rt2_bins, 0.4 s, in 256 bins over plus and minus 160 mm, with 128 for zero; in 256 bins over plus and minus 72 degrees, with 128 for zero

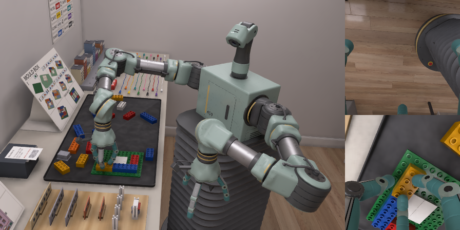R 526 -145 50, 4 6 -100, -56 -83 -7, 31, tips 0 -22 147, 19 13 149, -21 13 149. L 374 257 132, 0 0 -100, 0 -100 0, 142, tips 0 82 147, 71 -41 147, -71 -41 147. Base. Camera 927 827 843, -52 -71 -48, -83 55 8

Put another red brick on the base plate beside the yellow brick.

0 126 83 148 125 129 183 146 128 115 128 134 131 125 123 132 125 126 128 129 128 128 128 0 128 128 128 128 128 128 128 128 128 128 128 128
